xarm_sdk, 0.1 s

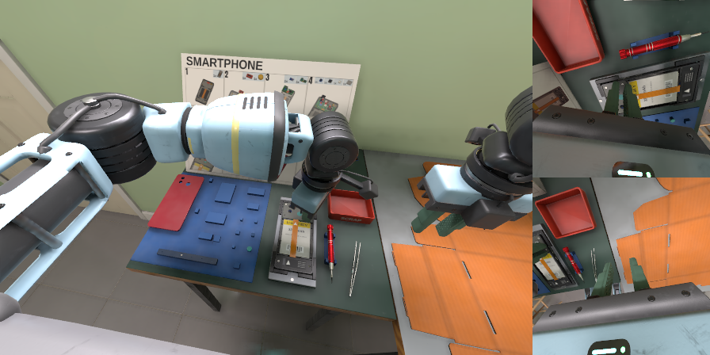R 436 -242 118, 0 0 -100, -1 -100 0, 30. L 485 -46 30, 0 0 -100, -88 47 0, 9. Base. Head 9 49. Camera 222 12 441, 65 10 -75, 15 -99 0
right.set_servo_cartesian([435.6, -242.0, 117.8, -179.9, -0.3, -0.8])
right.set_gripper_position(231)
left.set_servo_cartesian([484.5, -46.3, 30.4, -179.9, -0.1, -118.1])
left.set_gripper_position(71)
base.move(0.0, 0.0, 0.0)
head.move(8.7, 48.6)

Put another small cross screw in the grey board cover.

right.set_servo_cartesian([435.7, -242.3, 117.9, -179.9, -0.3, -0.8])
left.set_servo_cartesian([483.7, -43.4, 38.0, -179.9, 0.0, -119.8])
left.set_gripper_position(75)
base.move(-0.1, 0.0, 0.0)
